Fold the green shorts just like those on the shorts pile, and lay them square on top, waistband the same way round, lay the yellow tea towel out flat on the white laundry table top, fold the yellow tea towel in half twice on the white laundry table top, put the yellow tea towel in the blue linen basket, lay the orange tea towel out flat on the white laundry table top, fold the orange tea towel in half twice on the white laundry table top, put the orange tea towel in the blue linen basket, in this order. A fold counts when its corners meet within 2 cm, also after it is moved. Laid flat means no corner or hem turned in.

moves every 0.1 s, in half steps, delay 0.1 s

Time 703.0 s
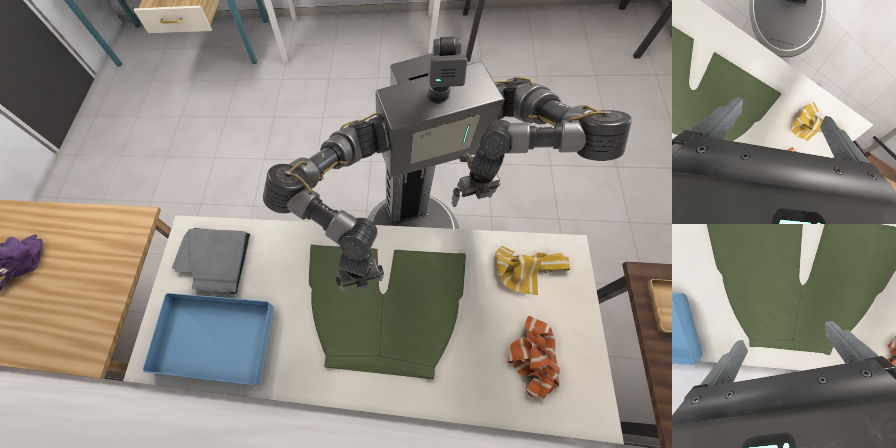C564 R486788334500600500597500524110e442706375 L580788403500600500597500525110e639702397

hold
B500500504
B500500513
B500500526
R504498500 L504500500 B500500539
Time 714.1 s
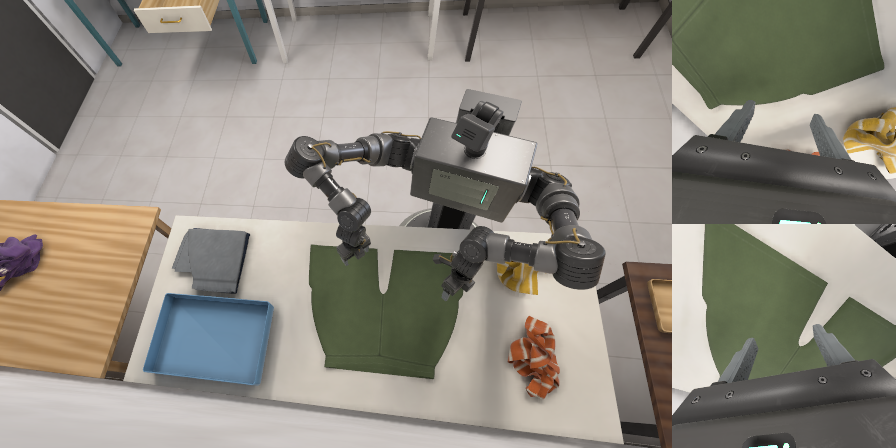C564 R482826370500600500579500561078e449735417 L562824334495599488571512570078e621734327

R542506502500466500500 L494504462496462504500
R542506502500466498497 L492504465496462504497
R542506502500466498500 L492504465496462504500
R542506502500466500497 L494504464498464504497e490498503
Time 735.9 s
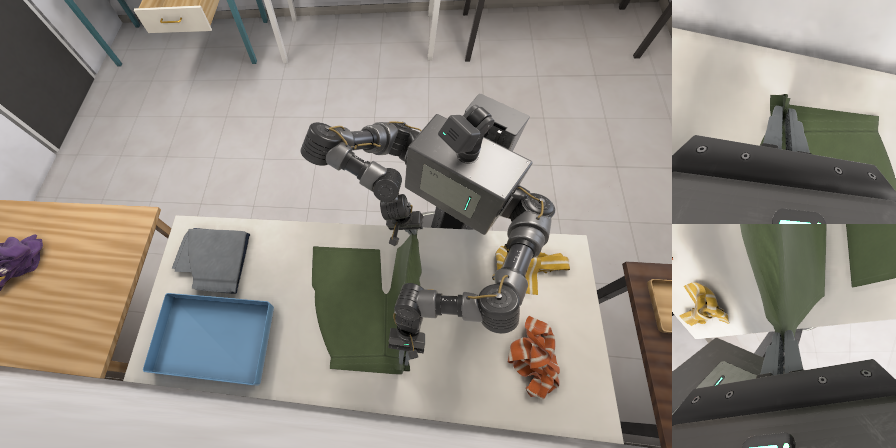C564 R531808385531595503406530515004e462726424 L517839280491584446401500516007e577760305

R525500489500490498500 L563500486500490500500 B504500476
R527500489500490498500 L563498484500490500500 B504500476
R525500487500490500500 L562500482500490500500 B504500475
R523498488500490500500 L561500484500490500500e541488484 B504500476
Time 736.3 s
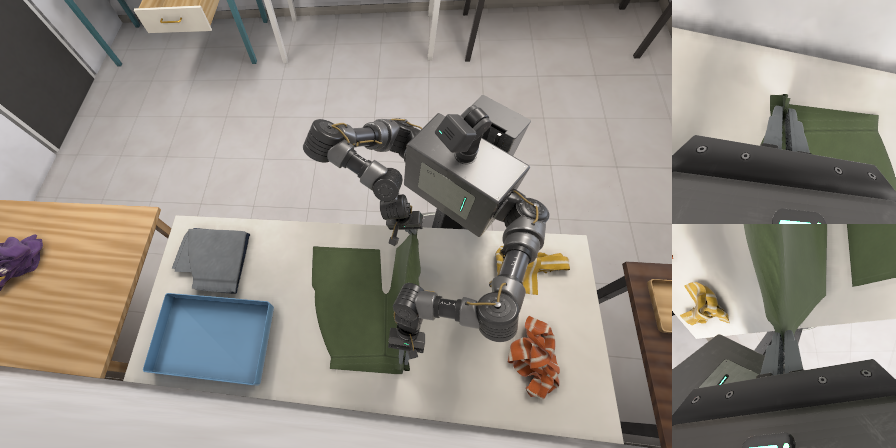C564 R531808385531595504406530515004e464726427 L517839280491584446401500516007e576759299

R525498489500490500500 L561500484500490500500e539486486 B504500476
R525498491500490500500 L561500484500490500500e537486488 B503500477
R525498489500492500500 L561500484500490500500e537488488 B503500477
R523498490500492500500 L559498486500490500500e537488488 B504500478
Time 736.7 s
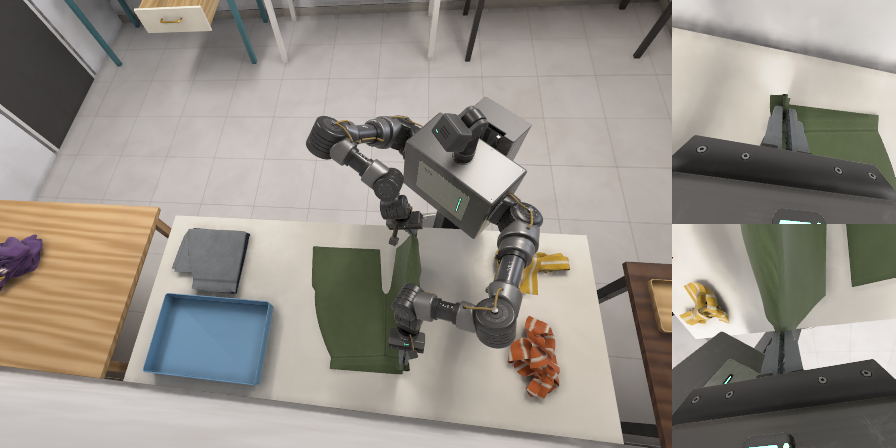C564 R532808385531595504406530516004e466725429 L517839280491584446401499516007e573756296

R523500490500490500500 L559500484500490500500e537490488 B504500478
R521500488500490500500 L555500485500490500500e535490488 B503500479
R521500490500490500500 L555500485500490498500e533492489 B503500480
R521498492498492498500 L553498487500492500500e533490491 B503500481
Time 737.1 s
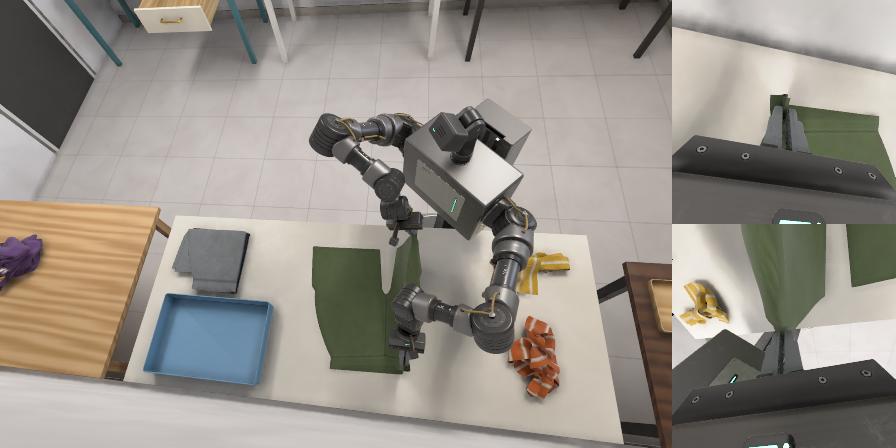C564 R531808384531595504406530515004e468725430 L518839280491584446401499516007e571754293

R521500492498492498500 L551500487500492500500 B503500482
R519500492500492500500 L547500487500492500500 B502500483
R519500490500492500500 L547500487500492500500e531494491 B502500484
R519498490500494500500 L545500487498492500500e527490493 B502500485
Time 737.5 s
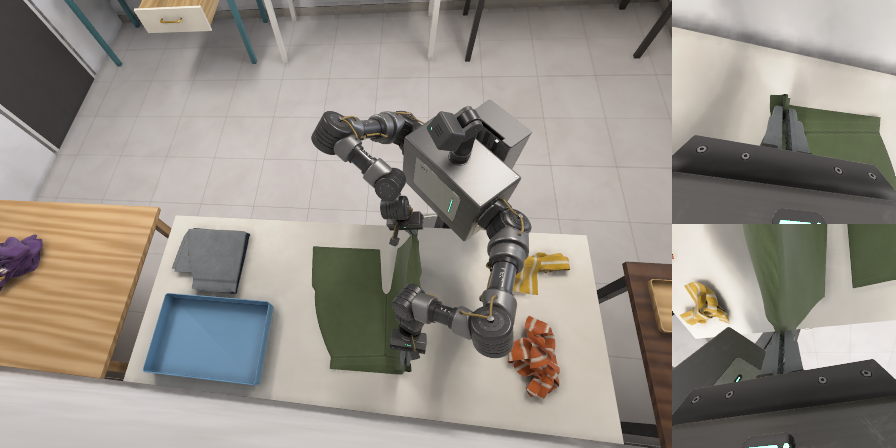C564 R532808384531595503406530514004e471725432 L519840279491584446401499515007e569753290

R517498492500494500500 L541498490498494500500e525492493 B502500487
R514498495500494500500 L535498490500494498500e523494494 B502500488
R512498495500494500500 L533500491500494498500e521494494 B502500489
R512500495500494500500 L531500491500494500500 B502500490
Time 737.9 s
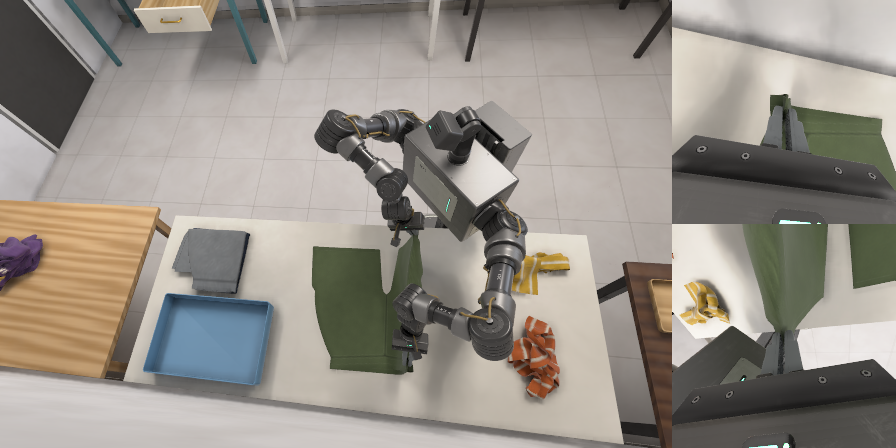C564 R532808384531595504406530514004e473724433 L520839279492583445401500514007e568751288

R512500495 L527500493 B501500492
R512500495500496498500 L525500493500496500500 B501500493
R510498497500496498500 L521500494500496500500 B501500494
R506500497500496500500 L516498494 B501500496
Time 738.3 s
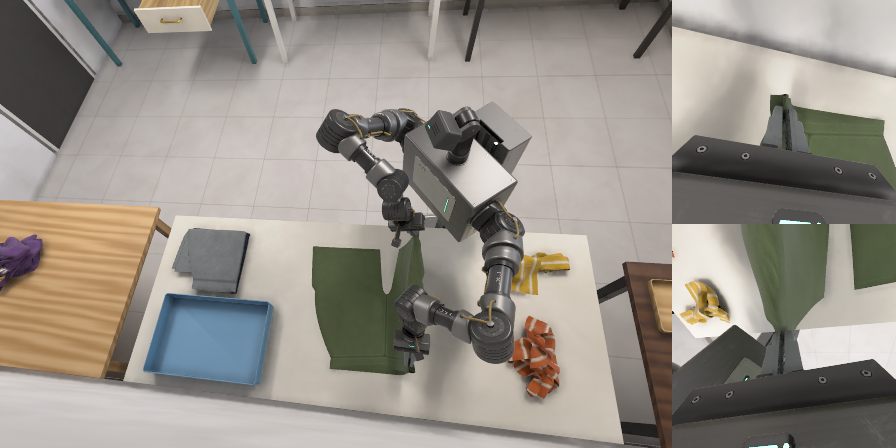C564 R533808383531595504406531513004e474724433 L522839278492584446401499513007e568751287

R504500498 L514500495500498500500
R504500498500498500500 L512500497500498500500
R504498498 L510500497
L506498499498498500500
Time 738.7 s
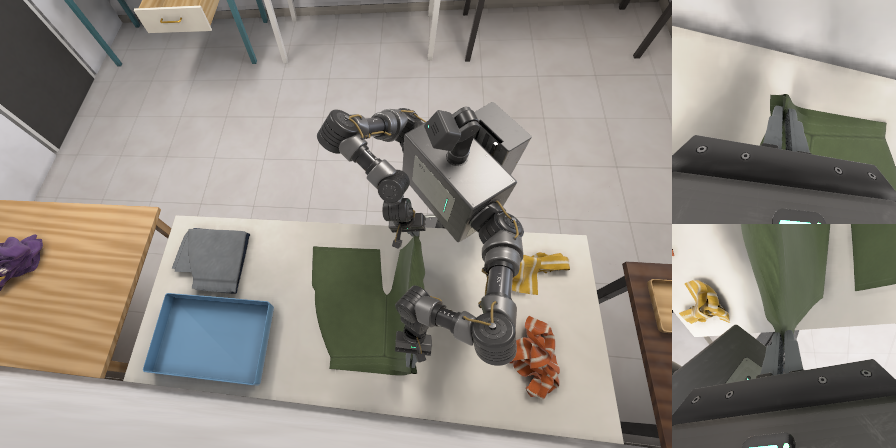C564 R533808383531595504405530512004e475724432 L523839277493584446401499513007e570751286

L504500500
R500500502
hold
hold
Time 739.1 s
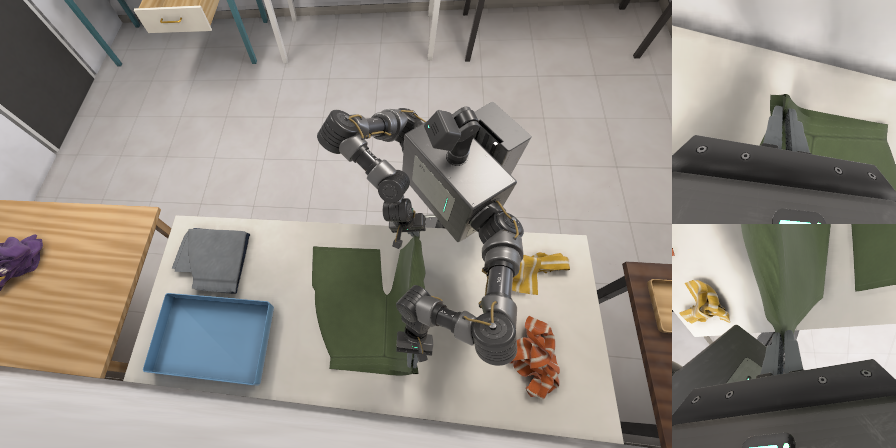C564 R533808383531595504405530512004e475724432 L524839277493583445401499512007e570752286

R498498500
R486494503498500498500 L492494503
R473488507498502496500 L484490504498500500500e483484512
R455484511496502496500 L473484507496502500500e472470521
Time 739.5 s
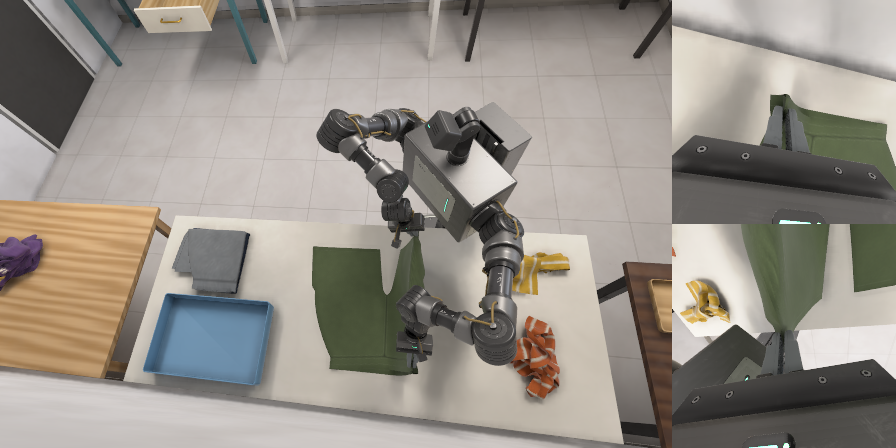C564 R531807383532595503406531512004e473724435 L523839278493583445401499512007e569750287

R439482512495502494500 L465480510e465462530
R433482513493504493500 L463480510496502500500e461462534
R433488511493504493500 L465482508496502500500e463464534
R435492511493502495500 L466484505496502500500e469476527
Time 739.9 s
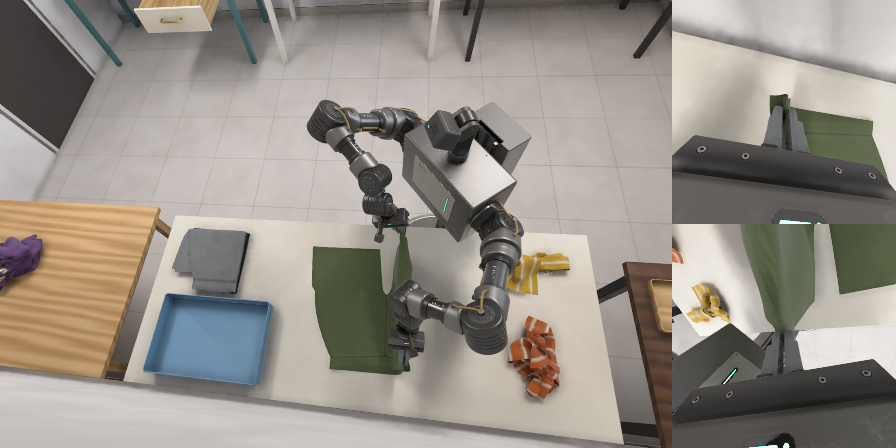C564 R518804385536593498408536513004e464725446 L515835280492582443401500513007e561742293

R435498511495502494500 L466484505496502500500
R433500509495504492500 L468488505496502500500
R431502509493504493500 L468488503494500501500
R431504511493502493500 L466492503
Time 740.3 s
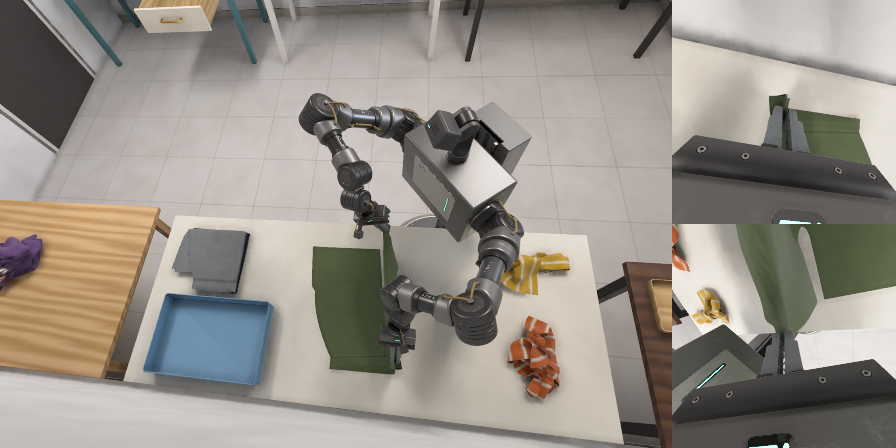C564 R504804387541591493410541513004e457729456 L509832280491580440401500514007e555740298

R433506511495502492500 L464492506496500500500
R435510511497500492500 L464494506498500498500
R435514511497500492500 L464496504498500496500
R435518511497500492500 L462498504
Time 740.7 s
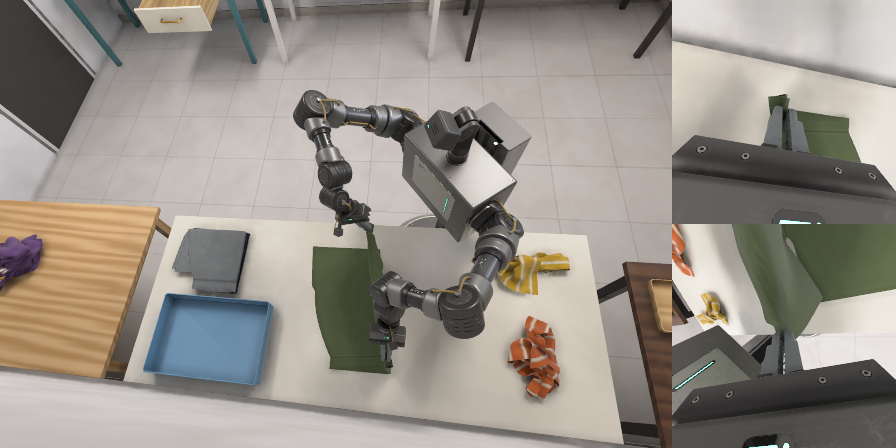C564 R489806389546588490413547512004e451733463 L501831282493579439401501514007e548741302

R437522510499500492500 L460498506500500496500
R439524510499500492500 L460500506
R441526510499500492500 L460502504498502496500
R441530510499500490500 L458506504498502496500
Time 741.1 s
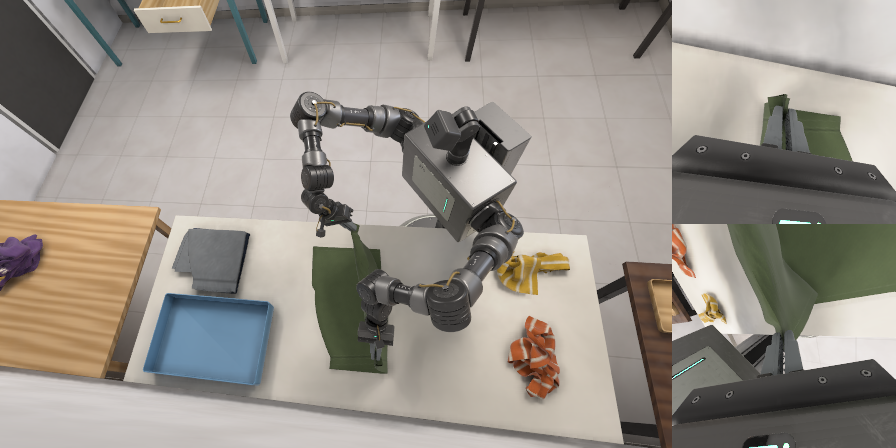C564 R476811391551585489416552512004e448738465 L492831283495579439401504514007e541743306

R441534510499500490500 L458508504500500496500
R443538510499500494500 L456512506500500496500
R445540510500500496500 L456514506498500496500
R449542509 L456518504498500496500
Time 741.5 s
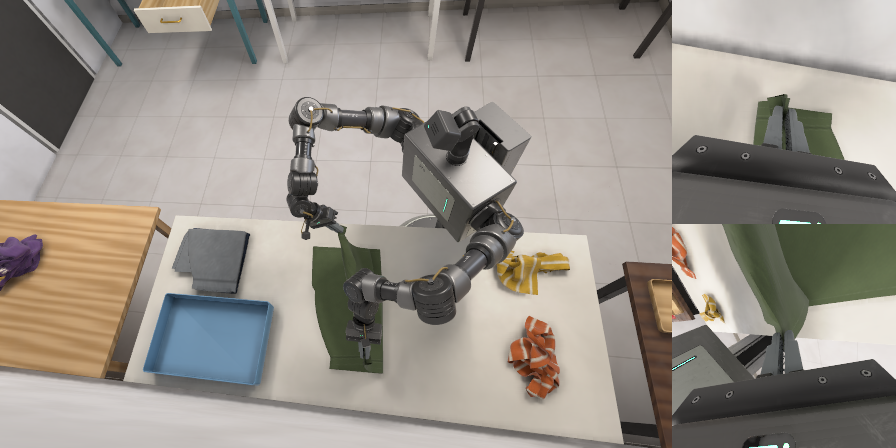C564 R464819393556582489419557511004e445743465 L483833284497579438401508514007e533747312

R451546509 L458520504498500496500
R453550509 L458524504500500496500e459526534
R455552509 L458528504500500496500
R457556510 L460532504498500496500
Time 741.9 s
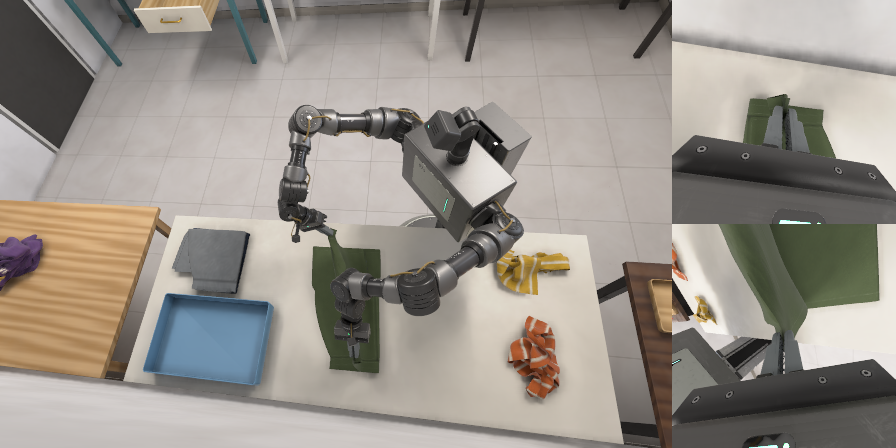C564 R454829395556582489419557511004e443749462 L474838285500579438402511514007e524753318

R463556508 L462534504498502496500
R473546507 L470530503498502496500
R482534504 L480522502
R490518503 L492510501
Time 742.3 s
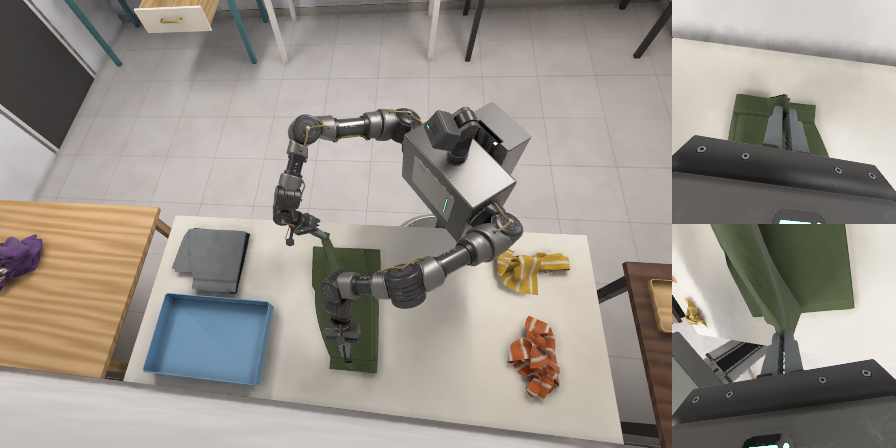C564 R447839396556582489419557511004e442755459 L467845286502578437402514514007e518760324

L500502500500500500500
hold
hold
L500500498
hold
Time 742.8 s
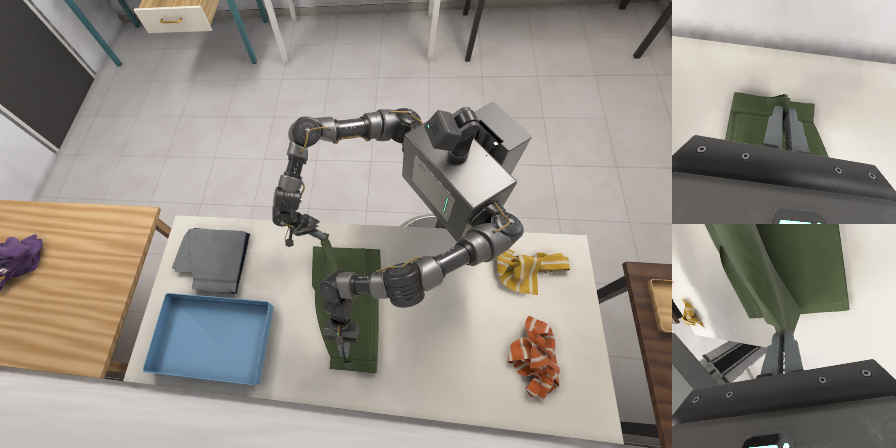C564 R447840396556582489419557511004e442755459 L467845286502578438402514514007e518761324

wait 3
R510486497 L508494497
R520472494 L516488494500500502500
R533456491502500502500e511462509 L525482491
R543446490e513458511 L531480491500500504500
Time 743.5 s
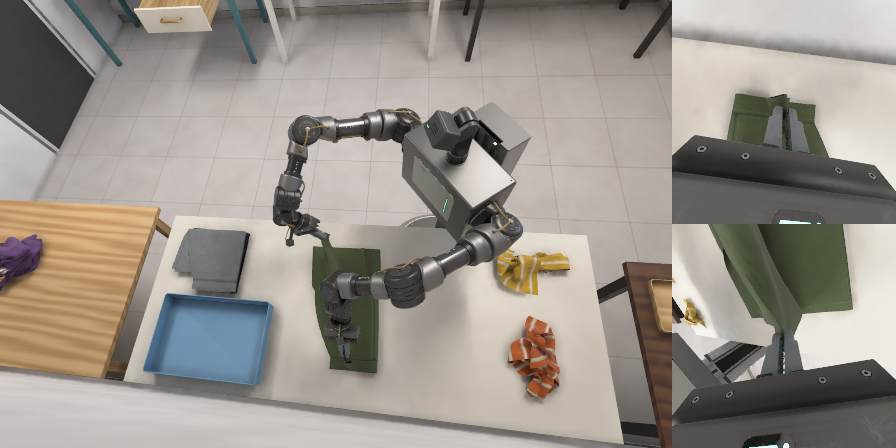C564 R449837396556582489419557511004e443752460 L469844286501578438402513514007e520758321

R549440487500500502500 L535476488
R551442487500500502500 L535476488500500504500
R551446487500500502500 L535478490500500504500
R555450486500500502500 L535480490500500504500
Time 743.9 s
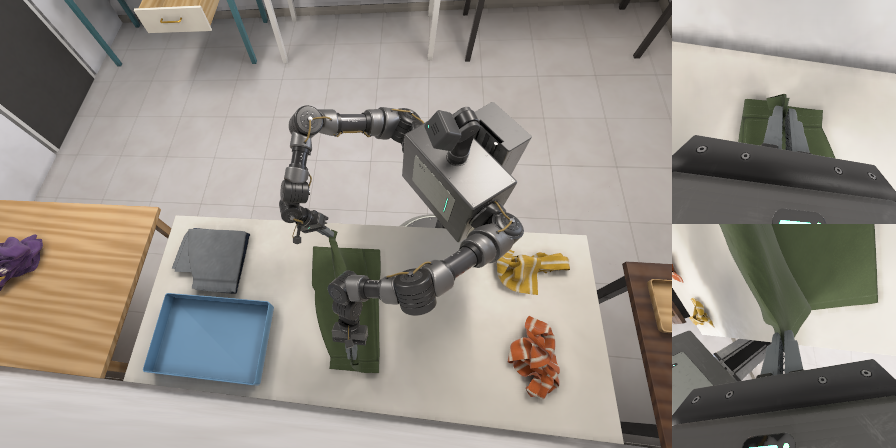C564 R459825393554583489417555512004e445744462 L476839284499579438402510514007e527752315

R557452488500500502500 L535482488500500504500
R559454488502500504500 L537484490500500504500
R559460488503500506500 L535486492500500504500
R563462488503500506500 L535488492500498504500
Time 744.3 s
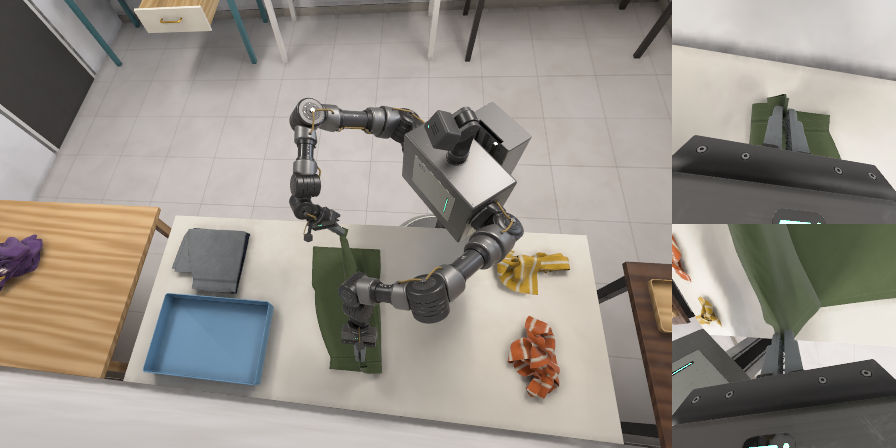C564 R471815390551585490416552512004e448739463 L483835282497579438401507514007e534747309

R565466487503500508500 L535488490500498504500
R565466487503498508500 L533488491500500504500
R565470487503498508500 L533490493
R565472487503500508500 L533490493502500504500
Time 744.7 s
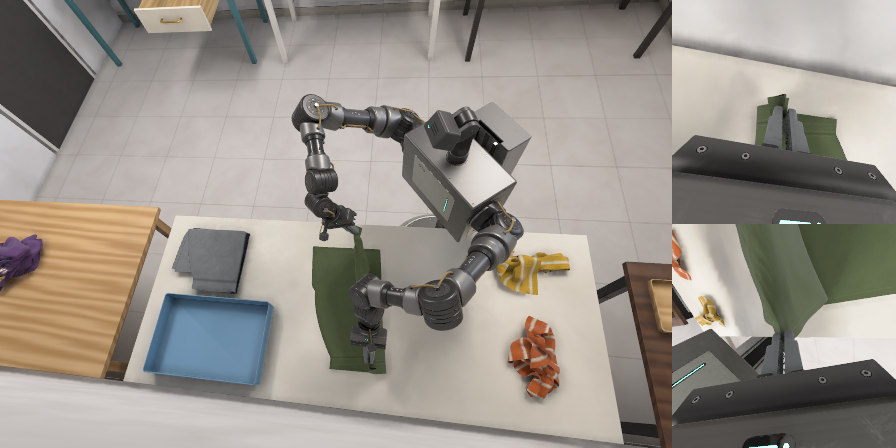C564 R485808387546588492413547513004e452733459 L491833280495579439401504514007e541745305

R565474489501500508500 L531492493e531484485
R567476489501498506500 L532492495500500504500
R569478489503498506500 L532494495500500504500
R567482489503500508500 L530496495
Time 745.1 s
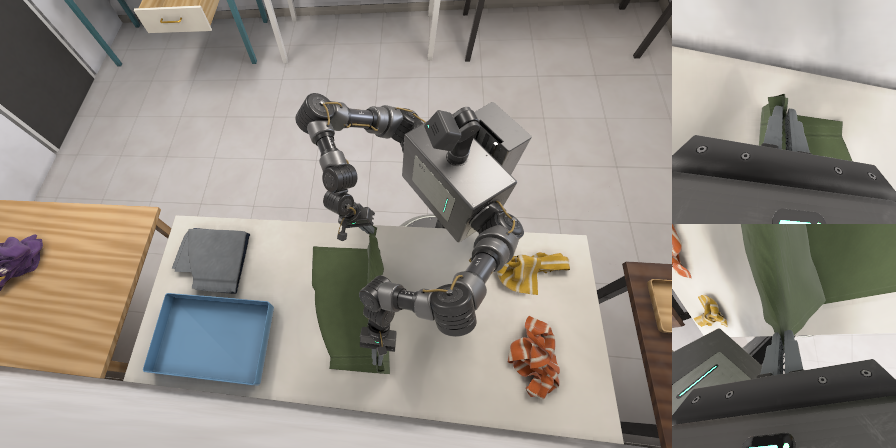C564 R499803385541591493410542513004e457729454 L497831279493579440401502514007e548742301

R557488490503500506500 L523496494
R540492494502500504500 L518498496500500502500
R520496498
hold
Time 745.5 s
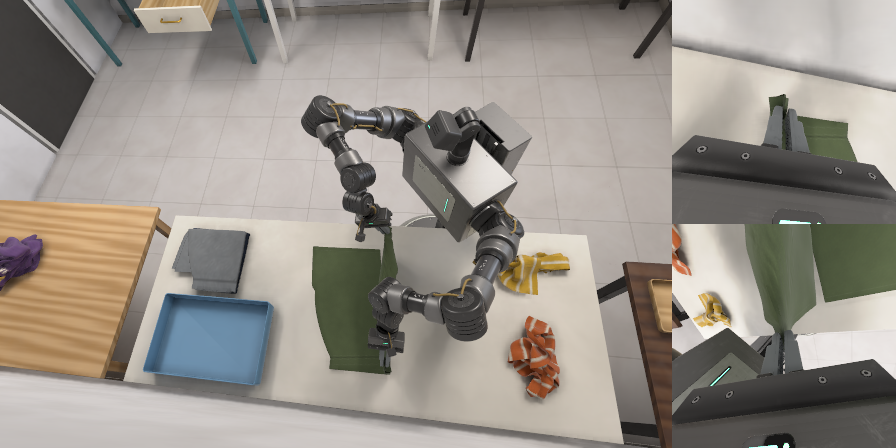C564 R509801383537593495408538514004e462726449 L502831277491580440401500514007e552741299

hold
hold
hold
hold
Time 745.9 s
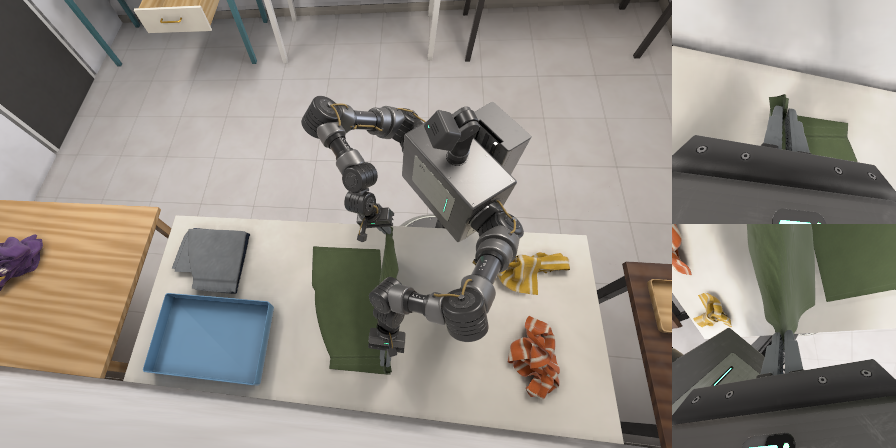C564 R509801383538593495408538514004e461726449 L502831278491580440401500514007e552741299

hold
hold
hold
hold
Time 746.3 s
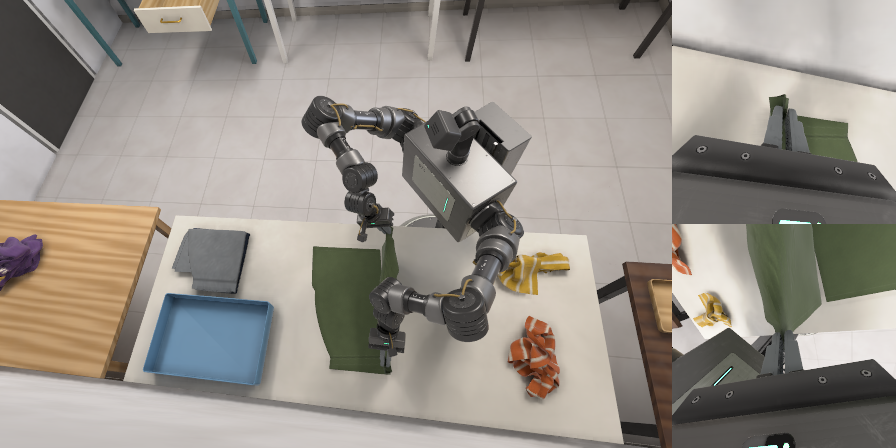C564 R509801383538593495408538514004e461726449 L502831278491580440401500514007e552741299

hold
hold
R492508501498500498500 L496504500
R480520502e487510509 L490510501500500498500
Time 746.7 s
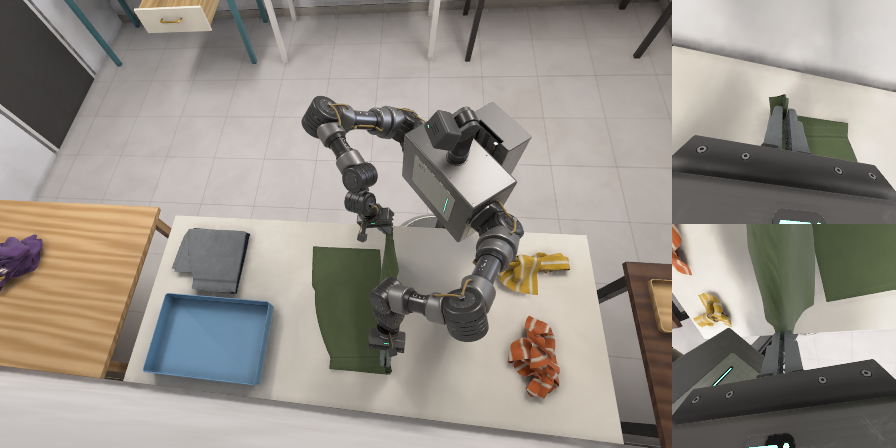C564 R509801383538593495408538514004e461727449 L502831278491580440401500514007e552741299

R468534505497500494500e477520512 L482520502500500496500
R460542506497500492500 L476524504498500496500
R454546507495502492500 L474526503498500496500
R454546507495502492500 L476526502498500496500
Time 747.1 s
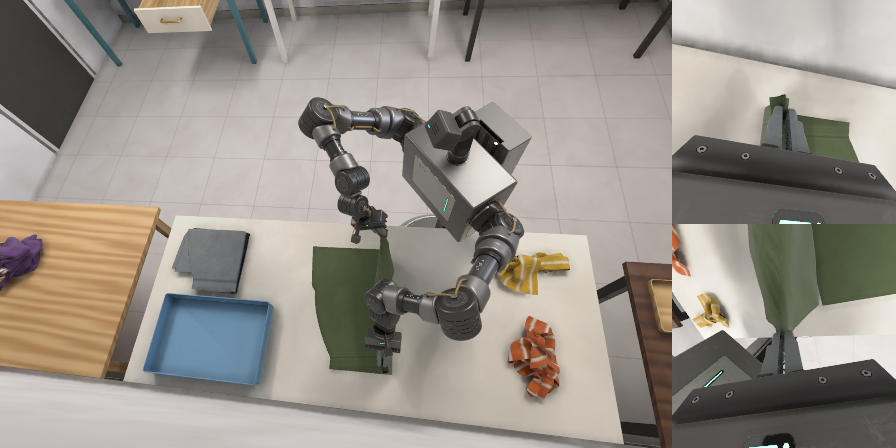C564 R503808384542591493410542513004e455733452 L498835278493579440401502514007e545745301

R456546506497500492500 L478526502498500496500
R458544504497500492500 L476524504500500496500
R458544504497500492500 L476524502500500496500
R456544504497500492500 L476522502498500496500
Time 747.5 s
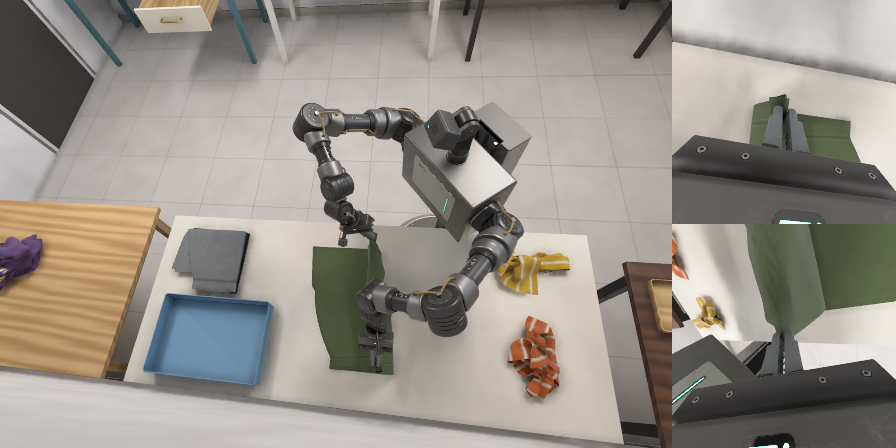C564 R493818385547588491413548512004e449741455 L493841279496579439401506514007e539750304

R454546507497500494500 L478524504497500494500
R456544506497500494500 L478522504499500494500
R456546504 L478522502499500494500
R456546504500502496500 L478520500499500494500
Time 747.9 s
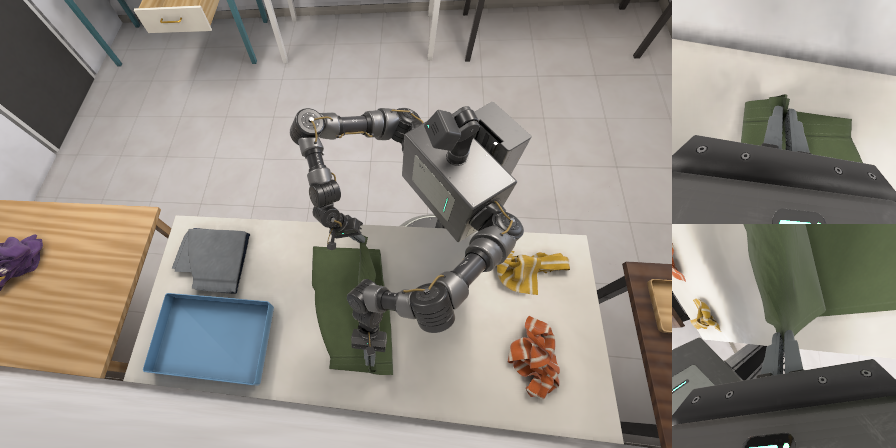C564 R484828386551585489415552511004e445749457 L488846279499579438401510514007e532755308

R456546504500500496500 L478522502499500494500
R454544505499500494500 L478520502500502496500
R454544505499500494500 L478520502498502496500
R454544505 L478520502497500494500
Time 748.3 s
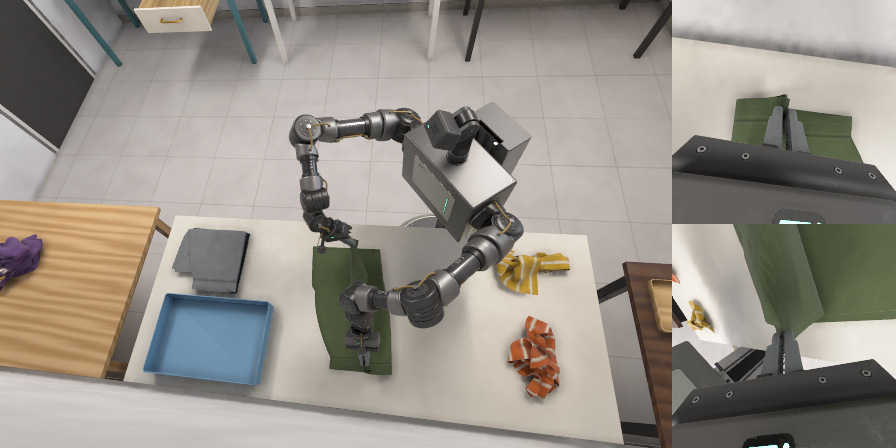C564 R474837387554583489417555511004e442756457 L483850280502578438402514514007e527760311

R454544505500500496500 L476522504499500494500
R454544505500500496500 L476520502499500492500
R454544505497500494500 L476520502499500492500
R454542505 L474518503499500492500
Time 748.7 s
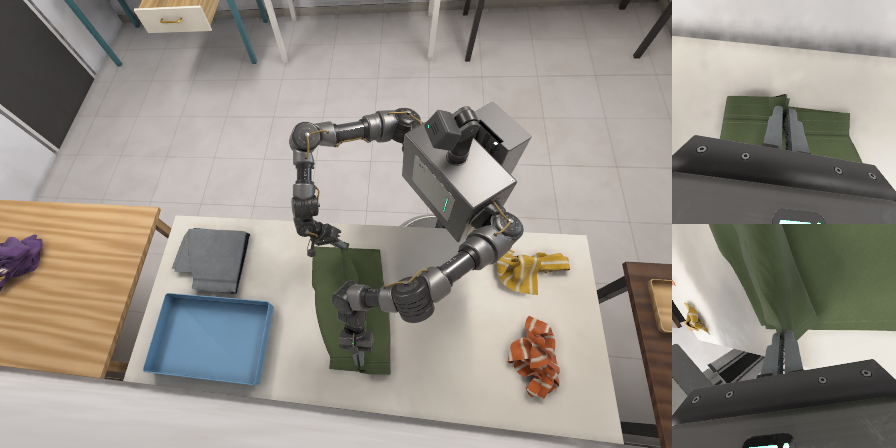C564 R465847388557582489419558511004e441762455 L479855280507578437403519514007e521766317

R452542505500500496500 L474518503497500490500
R452540505500500496500 L474516503497500490500
R462532504500500496500 L478514502
R472524503 L484510502500500496500
